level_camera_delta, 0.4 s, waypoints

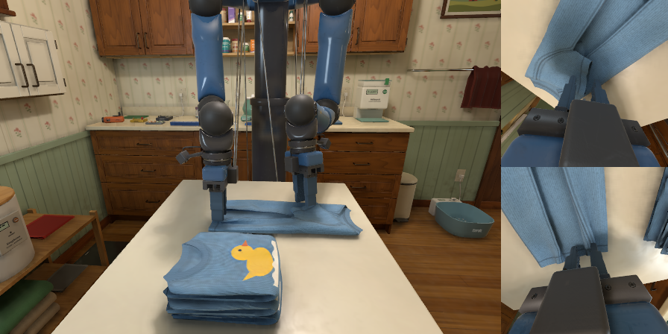R -78 312 559, -1 100 -9, -8 -9 -99, 23. L 138 301 606, 8 98 -16, -44 18 88, 32. Base. Camera 1180, 0 33 94, 100 1 0

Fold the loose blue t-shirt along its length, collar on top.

R501499509511500499500 L499497506507500504504 B500500500
